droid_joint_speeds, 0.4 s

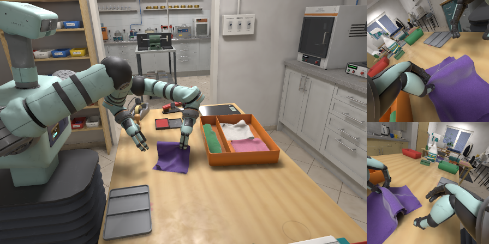R joints 123 8 -101 103 -127 123 -13, 376 28 995, 50 3 -87, 7 -100 0, 55, tips 12 6 104, 18 73 105, 3 73 105. L joints 82 34 -67 63 145 -90 -28, 522 34 967, -20 3 -98, 14 99 0, 0, tips 14 -35 103, 18 -48 104, 4 -49 104. Torso joints 262. Base. Camera 432 -791 1448, 11 90 -41, 99 -13 -3

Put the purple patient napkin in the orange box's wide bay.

[-0.04, -0.16, -0.04, -0.46, -0.03, 0.08, -0.17, 0.32, 0.000, 0.000, 0.000, 0.000, 0.000, 0.000, 0.000, 0.000, 0.000, 0.00, -0.01, 0.00, -0.02, 0.00, 0.00, -0.01, 1.00, 0.000, 0.000, 0.000, 0.000, 0.000, 0.000, 0.000, 0.000, 0.000, 0.002, 0.000, 0.000, 0.000]
